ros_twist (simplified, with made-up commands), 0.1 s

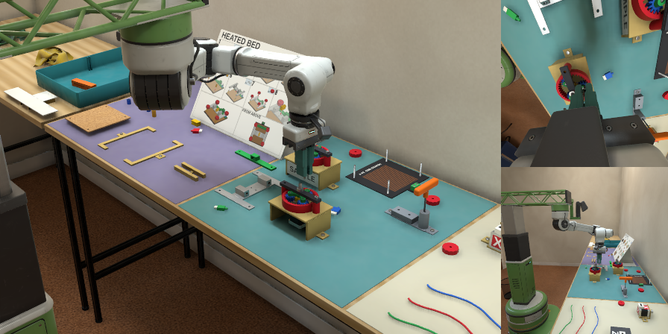R 654 -89 133, 1 -1 -100, 100 -6 1, 7. Base. Camera -407 -1126 934, 57 67 -47, 75 -66 -3

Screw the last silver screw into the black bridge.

twist: {linear: {x: -0.087, y: 0.090, z: -0.024}, angular: {x: 0.05, y: 0.01, z: -0.03}}
gripper: {position: 0.000}
cmd_vel: {linear: {x: 0.000, y: 0.000}, angular: {z: 0.00}}
